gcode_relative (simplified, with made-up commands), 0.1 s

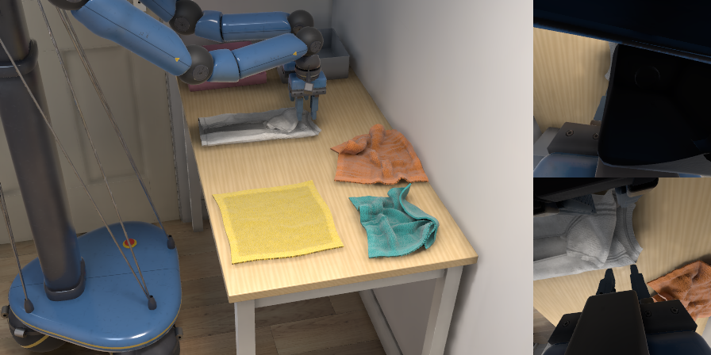R 641 -56 72, 0 0 -100, 100 0 0, 30. L 642 53 73, 0 0 -100, -100 0 0, 30. Base. Camera 261 -1686 1093, 13 79 -60, 99 -16 0

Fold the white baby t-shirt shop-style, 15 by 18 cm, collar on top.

T1 G91 G1 X0.2 Y0.0 Z-2.0
T2 G91 G1 X-1.7 Y0.4 Z-2.1
